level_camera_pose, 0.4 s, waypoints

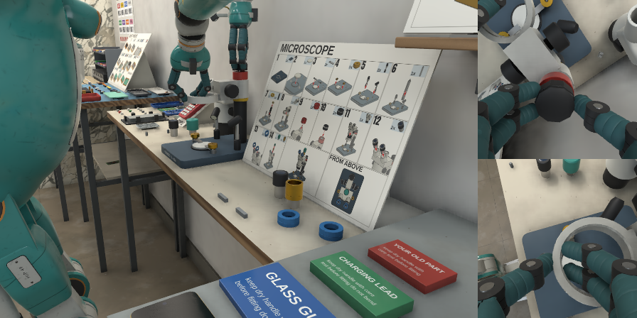R -125 149 955, -14 85 51, 97 0 25, 4, tips 0 -10 145, 12 12 147, -12 12 146. L 5 74 1022, -1 100 0, 20 0 98, 29, tips 0 22 145, 12 -24 147, -12 -24 147. Base. Camera 305, 0 31 95, 100 0 0
R469537489486585551597500525004t500500500i500500500m500500500 L501518506499600500520500598029t500500500i500500500m500500500 B500500500

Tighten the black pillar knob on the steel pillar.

R469537489486585551596500526000t500509496i500491497m500492497 L501518506499600500549500587013t500481492i500518494m500518494
